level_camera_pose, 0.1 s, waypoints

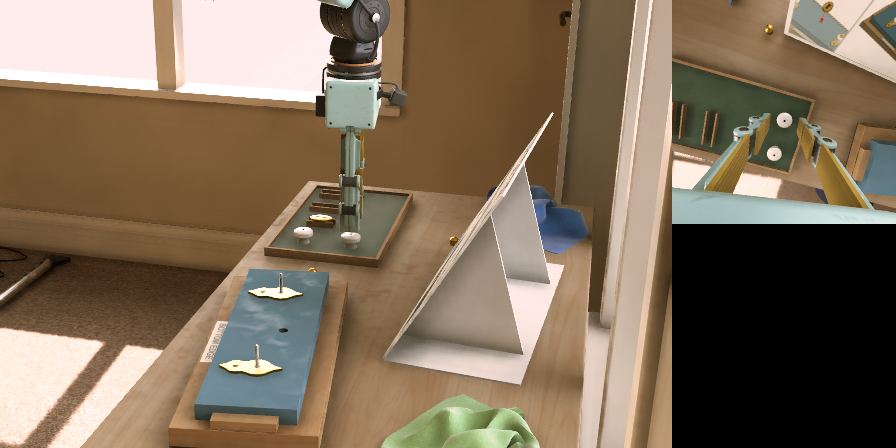R 32 630 1656, 0 100 0, -10 0 -99, 56. Base. Camera 705, 0 37 93, 100 -1 0
R508657664500600500490500401056 B500500500

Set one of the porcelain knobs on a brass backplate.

R508658664500600501489501401056
